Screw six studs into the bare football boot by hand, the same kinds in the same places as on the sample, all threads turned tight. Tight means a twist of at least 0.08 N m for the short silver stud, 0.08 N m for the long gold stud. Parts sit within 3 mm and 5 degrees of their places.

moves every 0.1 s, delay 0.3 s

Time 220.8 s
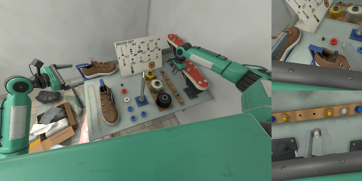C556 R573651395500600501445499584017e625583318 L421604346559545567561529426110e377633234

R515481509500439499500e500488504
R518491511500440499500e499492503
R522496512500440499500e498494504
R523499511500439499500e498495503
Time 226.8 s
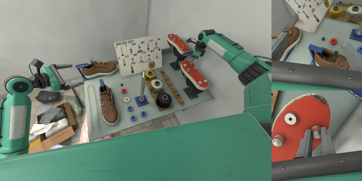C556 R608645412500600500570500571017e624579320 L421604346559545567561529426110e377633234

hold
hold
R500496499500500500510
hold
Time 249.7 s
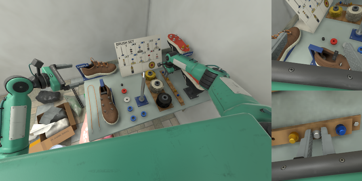C556 R566686415500600500466500594017e594598331 L421604346559545567561529426110e377633234

R500458497e517482501
R501454495e520479500
R502452493
R503452490
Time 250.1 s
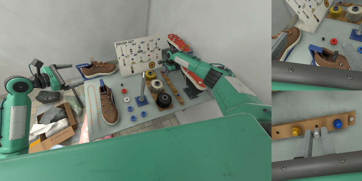C556 R566676414500600500466500594017e601592330 L421604346560545567561529426110e377633234

R504452488
R504451488500496501500
R505455488499477500500
R507461488499457500500e514480497
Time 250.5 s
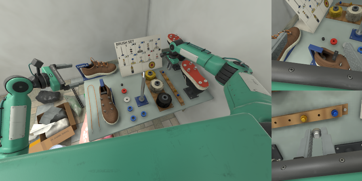C556 R567656412500600501466500594017e611584328 L421604346560545567561529426110e377633234

R509472489500446499500e513481497
R511481490500444499500
R513490491500443499500
R516496492500443500500
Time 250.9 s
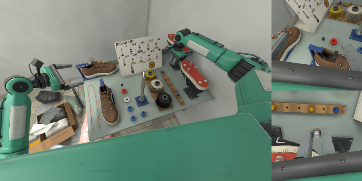C556 R570639407500600500431500572017e618576325 L421604346560545567561529426110e377633234

R517500493500443500500
R517500494500443499500e508494495
R515499496500443499500
R514498498500443499500
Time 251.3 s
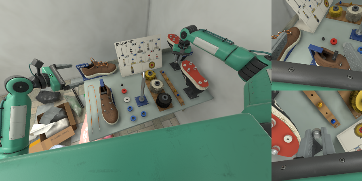C556 R576636404499600500400499499017e624574322 L421604346560545567561529426110e377633234

R513499501500443499500
R513499503501443499500
R513499503501443499500e500494502
R513498503501443499500
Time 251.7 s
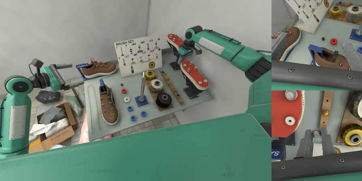C556 R582636403500600500433500426017e626572320 L421604346559545567561529426110e377633234

R513498503500443499500
R512499503500443499500
R512499504500443499500
R512499503501443499500
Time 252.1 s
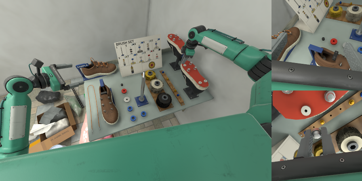C556 R588636405500600500508500400017e627571320 L421604346559545567561529426110e377633234

R510499502501443499500e500496501
R509500501500443499500e498496503
R506501502500443499500e497498503
R503503501500446500500e497501502
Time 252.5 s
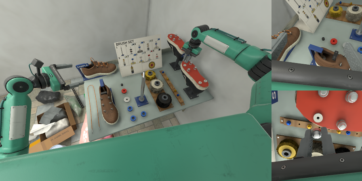C556 R592636407500600500579500438017e627570319 L421604346559545567561529426110e377633234

R501501500500465500500
hold
hold
R500499498500500500500
